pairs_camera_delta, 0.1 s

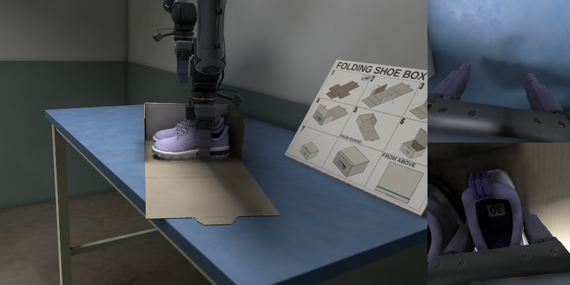R -31 14 1099, -5 96 27, 16 27 -95, 73. L -108 -222 1412, -5 96 26, -16 -27 95, 94. Base. Camera 328, 5 -96 -26

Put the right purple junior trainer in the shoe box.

R: position x=+0 y=+0 z=+1 rotation rx=+0.0 ry=-0.1 rz=+0.1 grip=+11 | L: position x=+0 y=+0 z=+0 | base forward=+0 left=+0 turn_left=+0.0
